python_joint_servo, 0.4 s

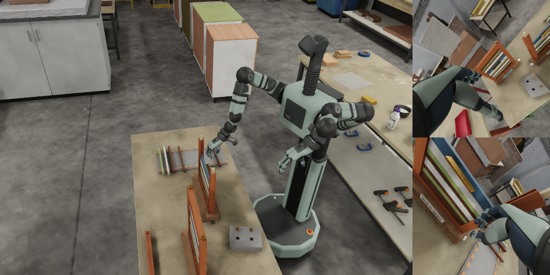R joints 127 0 12 113 21 23 19, 524 -180 206, 3 1 -100, 98 -21 3, 15, tips 12 25 104, 20 53 105, 5 54 105, -8 34 55. L joints 158 39 29 66 56 -48 -78, 540 383 576, -1 0 -100, -94 33 1, 81, tips 13 10 103, 18 -89 104, 3 -89 105, -11 -90 102. Torso joints 809. Base. Camera 1321 995 1422, -43 -67 -61, -85 53 2
right.servo_j([2.211, -0.001, 0.210, 1.978, 0.365, 0.409, 0.324])
right.gripper.move(0.015)
right.move_thumb(0.012, 0.025, 0.104)
right.move_index(0.020, 0.053, 0.105)
right.move_middle(0.005, 0.054, 0.105)
right.move_ring(-0.008, 0.034, 0.055)
left.servo_j([2.754, 0.676, 0.501, 1.160, 0.976, -0.839, -1.353])
left.gripper.move(0.081)
left.move_thumb(0.013, 0.010, 0.103)
left.move_index(0.018, -0.089, 0.104)
left.move_middle(0.003, -0.089, 0.105)
left.move_ring(-0.011, -0.090, 0.102)
torso.move(0.809)
base.move(0.000, 0.000, 0.000)

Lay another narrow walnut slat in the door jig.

right.servo_j([2.110, 0.181, 0.016, 2.110, 0.124, 0.683, 0.047])
right.gripper.move(0.016)
right.move_ring(-0.008, 0.034, 0.056)
